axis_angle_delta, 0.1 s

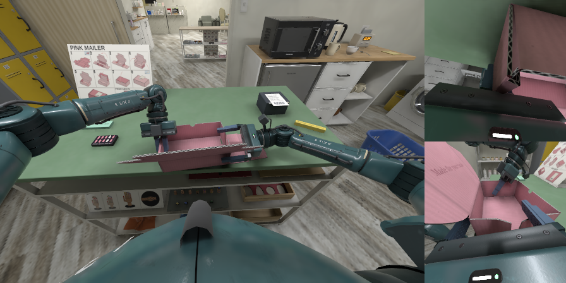R 446 -67 928, 1 99 -13, 98 2 22, 110. L 446 146 887, -55 -3 -83, 4 -100 1, 10. Base. Head -4 45. Camera 107 -6 1287, 70 -5 -71, -7 -100 0

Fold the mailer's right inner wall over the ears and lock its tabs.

right position: 0.2 0.0 -0.1; rotation: -0.07 1.00 0.05 0.2
left position: -0.4 0.0 -1.9; rotation: 0.26 0.90 -0.34 2.8; gripper: 0.8
base: 0.0 0.0 0.0
